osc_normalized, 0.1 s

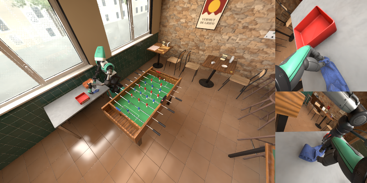R 451 131 70, 19 17 -97, 72 65 26, 7, tips 15 31 125, 15 62 125, 6 43 74, -10 40 66, -21 39 59. L 566 168 31, -22 -3 -98, -97 -14 22, 0, tips 16 -40 125, 22 -55 127, 3 -49 126, -13 -47 122, -27 -49 110. Base. Camera 635 1816 1436, -41 -53 -74, -74 67 -6

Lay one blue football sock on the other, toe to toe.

[-0.022, -0.038, 0.023, 0.000, 0.000, 0.000, 0.86, 0.000, 0.000, 0.000, 0.000, 0.000, 0.000, 0.000, 0.000, 0.000, 0.000, 0.000, 0.000, 0.000, 0.000, 0.000, 0.000, 0.000, 0.000, 0.000, 0.000, 0.000, 1.00, 0.000, 0.000, 0.000, 0.000, 0.000, 0.000, 0.000, 0.000, 0.000, 0.000, 0.000, 0.000, 0.000, 0.000, 0.000, 0.000, 0.000, 0.000]
